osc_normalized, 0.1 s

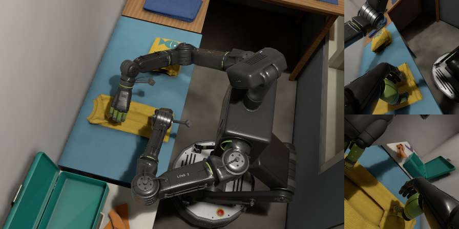R 518 16 861, 14 14 -98, -9 99 13, 35, tips 15 22 124, 21 72 125, 4 72 125, -12 73 122, -28 75 109. L 320 16 850, 0 15 -99, -11 98 15, 34, tips 15 -22 125, 21 -72 126, 4 -72 125, -12 -73 122, -28 -74 109. Base. Camera 238 673 2234, 4 -46 -89, -97 -22 7

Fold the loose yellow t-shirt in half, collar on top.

[-0.026, -0.047, 0.004, -0.014, 0.017, -0.051, 0.27, 0.000, 0.000, 0.000, 0.000, 0.000, 0.000, 0.000, 0.000, 0.000, 0.000, 0.000, 0.000, 0.000, 0.000, 0.000, 0.003, 0.017, -0.003, -0.015, 0.000, 0.036, 0.28, 0.000, 0.000, 0.000, 0.000, 0.000, 0.000, 0.000, 0.000, 0.000, 0.000, 0.000, 0.000, 0.000, 0.000, 0.000, 0.000, 0.000, 0.000]
